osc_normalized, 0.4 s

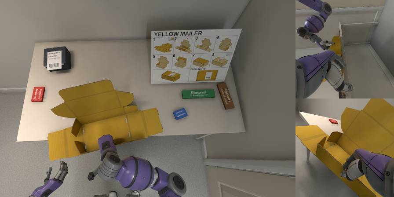R 417 -11 860, -4 -2 -100, 91 40 -5, 0, tips 17 41 124, 21 54 125, 5 52 124, -12 49 122. L 322 245 795, 86 15 -49, -27 95 -17, 60, tips 15 -9 124, 21 -84 126, 4 -85 125, -13 -85 122. Base. Camera 369 -189 1721, 32 -1 -95, 0 -100 1

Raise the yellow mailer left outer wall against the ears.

[0.000, 0.000, 0.000, 0.000, 0.000, 0.000, 1.00, 0.000, 0.000, 0.000, 0.000, 0.000, 0.000, 0.000, 0.000, 0.000, 0.000, 0.000, 0.000, -0.018, 0.049, -0.087, 0.160, -0.194, 0.056, -0.26, 0.000, 0.000, 0.000, 0.000, 0.000, 0.000, 0.000, 0.000, 0.000, 0.000, 0.000, 0.000, 0.000, 0.000, 0.000]
